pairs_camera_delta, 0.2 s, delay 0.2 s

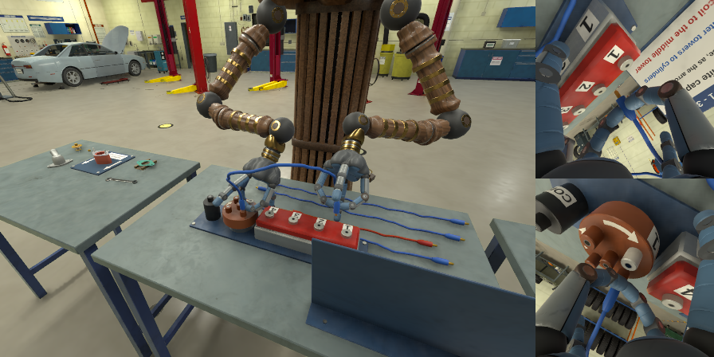R -70 102 801, -41 91 6, 69 35 -63, 0, tips 0 -7 163, 129 0 169, -1 6 164, -130 0 170. L 199 86 700, -30 91 -29, 92 19 -35, 10, tips 0 14 162, 115 0 177, 0 -15 163, -116 0 176. Base. Camera 592, -2 -86 -51

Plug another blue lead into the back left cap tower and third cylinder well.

R: position x=+0 y=+0 z=+0 rotation rx=+0.1 ry=+0.0 rz=+0.1 thumb thumb_x=+0 thumb_y=+20 thumb_z=-17 index index_x=-9 index_y=+0 index_z=+5 middle middle_x=+1 middle_y=-30 middle_z=-28 ring ring_x=+9 ring_y=+0 ring_z=+6 | L: position x=+0 y=+0 z=+0 grip=-10 thumb thumb_x=+0 thumb_y=-15 thumb_z=-13 index index_x=+0 index_y=+0 index_z=+0 middle middle_x=+0 middle_y=+23 middle_z=-20 ring ring_x=-1 ring_y=+0 ring_z=+0 | base forward=+0 left=+0 turn_left=+0.0
